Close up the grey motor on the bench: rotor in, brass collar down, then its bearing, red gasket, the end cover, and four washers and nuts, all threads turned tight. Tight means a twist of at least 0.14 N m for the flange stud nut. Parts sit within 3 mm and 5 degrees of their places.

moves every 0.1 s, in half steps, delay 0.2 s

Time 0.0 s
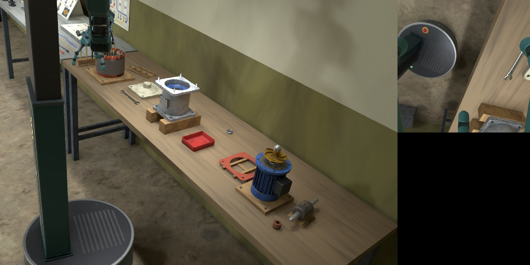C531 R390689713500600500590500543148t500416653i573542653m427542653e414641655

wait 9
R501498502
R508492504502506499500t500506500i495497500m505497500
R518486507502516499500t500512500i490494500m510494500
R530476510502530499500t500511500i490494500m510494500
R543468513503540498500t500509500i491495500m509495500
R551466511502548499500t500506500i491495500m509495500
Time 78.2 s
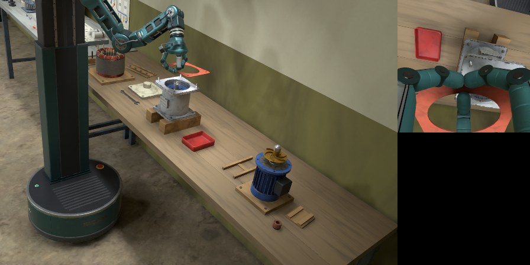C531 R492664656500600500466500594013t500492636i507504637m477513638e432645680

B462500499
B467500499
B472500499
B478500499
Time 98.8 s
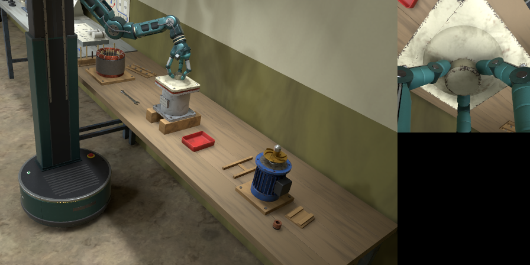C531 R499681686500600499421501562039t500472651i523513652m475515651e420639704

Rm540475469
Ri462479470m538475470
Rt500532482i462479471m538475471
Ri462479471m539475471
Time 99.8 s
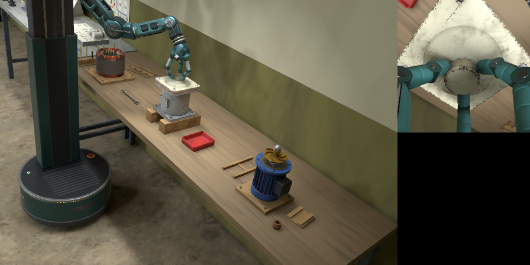C531 R499682686501600499422501562043t500470652i524514652m473516652e420639704

Rt500492500i509505500m494504501
Rt500490501i511507501m492504501
Ri509505501
Rt500497500i504502500m498501500
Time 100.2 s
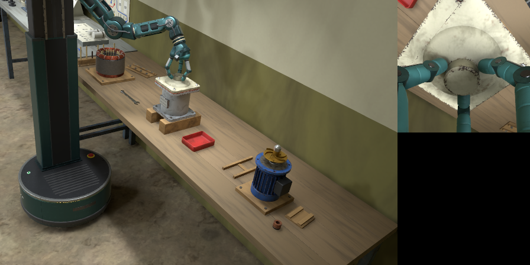C531 R498682686501600499421501562052t500465651i528516652m470517652e420639704

R500494500
R498482501t500501500
R500462500
R500444500
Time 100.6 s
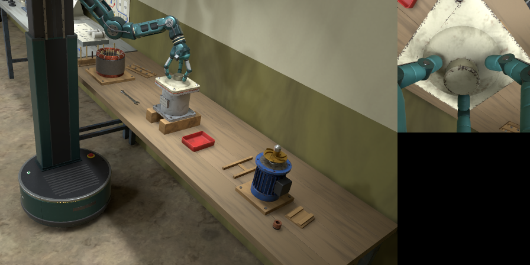C531 R498681686501600499421501562063t500460652i534520652m466520652e420639704

R500442500
R500456500
R500474500
hold
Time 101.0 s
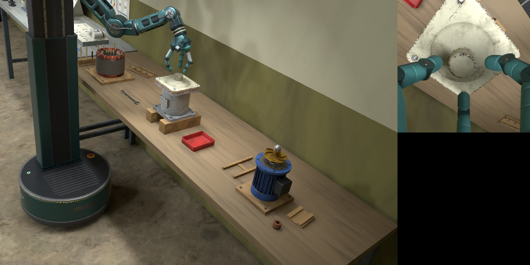C531 R498670686501600499421501562062t500461652i534520652m466520652e422637704

hold
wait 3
R503502500
hold
hold
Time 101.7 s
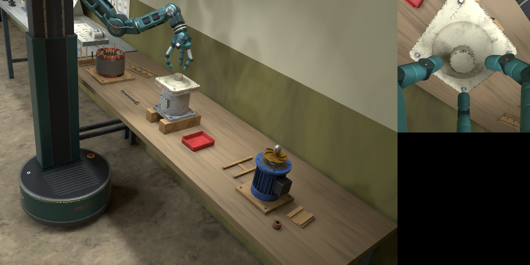C531 R498668686501600499421501562062t500461652i534520652m466520652e423636704

hold
Rt500499501i501500501m499501501
Rt500490503i509505503m491505503
Rt500476504i522513504m478513504
Rt500463501i532519501m468519501
Rt500467497i530517497m470517497
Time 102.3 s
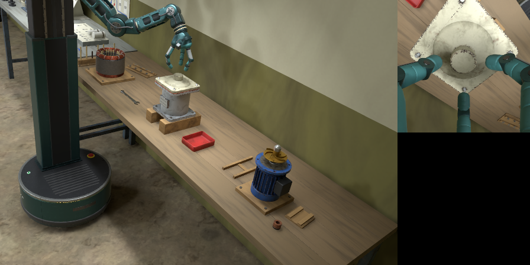C531 R499668686501600499421501562067t500458653i536521653m464521653e424636704

Rt500478496
Rt500489497
hold
hold
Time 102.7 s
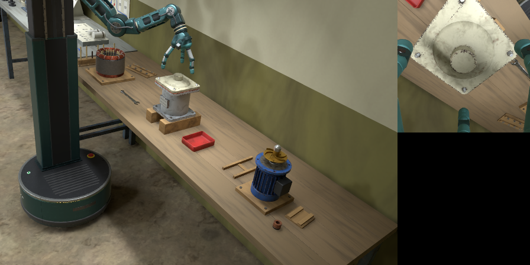C531 R499668686501600499421501562145t500419653i570540654m430540654e424636704

Rt500501500
R498496497t500511500i496498500m504498500
R494486489500502500500t500514500i491495500m509495500
R485474477501508502500t500512500i490494500m510494500
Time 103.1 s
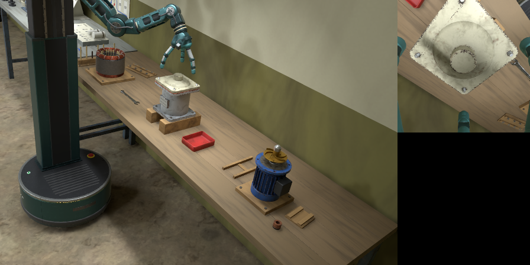C531 R499668686501600499421501562148t500414652i573542652m428542652e424636704

R469458456501516502500t500508500i490494500m510494500
R453456435504524502500t500505500i490494500m510494500
R437468418504530502500t500504500i490494500m510494500
R430484405502534503500t500505500i490494500m510494500
